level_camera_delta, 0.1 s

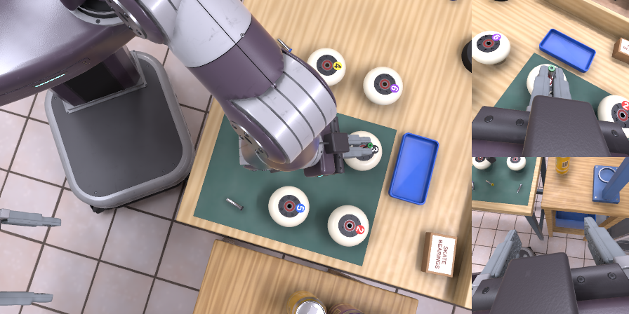R -266 728 -46, 74 67 -9, -3 -10 -99, 94. L 229 879 140, 83 55 9, 10 2 -99, 9. Camera 968, 1 99 14, 100 -1 0

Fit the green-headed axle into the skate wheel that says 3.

R500500500500500500500 L500501499500500499498
